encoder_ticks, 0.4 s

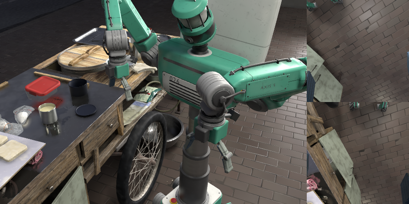R joints 157 17 47 111 -31 -67 65, 381 -118 310, 0 0 -100, 18 98 0, 116. L joints 153 41 37 95 -48 -86 31, 478 366 336, 0 0 -100, 0 100 0, 116. Torso joints 367. Base. Camera 1034 711 920, -60 -60 -53, -70 71 -1
3831,2242,2579,3312,1697,1283,2791,116,3787,2520,2469,3133,1498,1072,2399,116,367,0,0,2048

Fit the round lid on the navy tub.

3883,2325,2449,3452,1640,1370,2875,116,3787,2521,2469,3132,1497,1071,2398,116,367,0,0,2048
